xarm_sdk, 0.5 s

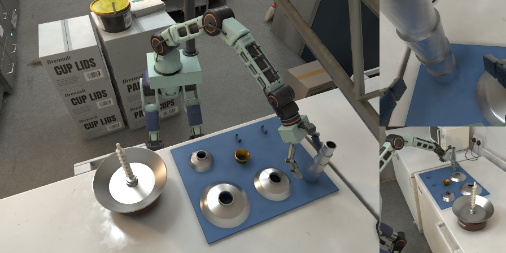R 708 445 74, 55 37 -75, 55 -84 0, 137. Base. Camera 1136 -50 870, -65 9 -75, 16 99 -2
arm.set_servo_cartesian([708.0, 445.1, 74.3, -179.7, -41.7, 33.1])
arm.set_gripper_position(846)
base.move(0.0, 0.0, 0.0)

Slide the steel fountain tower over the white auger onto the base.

arm.set_servo_cartesian([722.4, 455.0, 61.1, -179.7, -42.0, 33.1])
base.move(-0.1, -0.3, 0.0)
